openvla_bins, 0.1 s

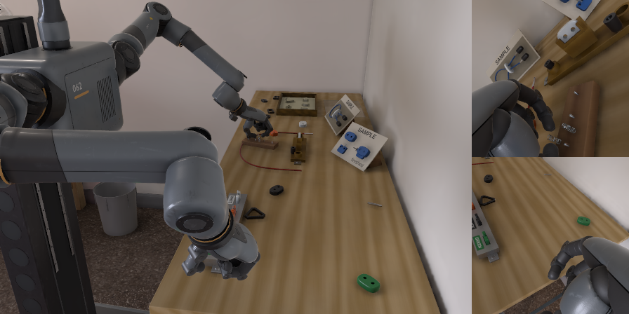R -36 181 682, -36 73 58, 86 2 51, 24, tips 17 19 107, 26 74 109, 6 44 75, -13 40 66. L 86 -76 1579, 10 79 60, -96 23 -14, 6, tips 17 -31 107, 25 -62 109, 6 -44 75, -13 -40 67. Base. Camera 592, -2 -91 -40

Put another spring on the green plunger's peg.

128 128 128 128 128 128 62 128 128 128 128 128 128 128 128 128 128 128 128 128 128 127 128 128 128 15 128 128 128 128 128 128 128 128 128 128 128 128 128 128 128
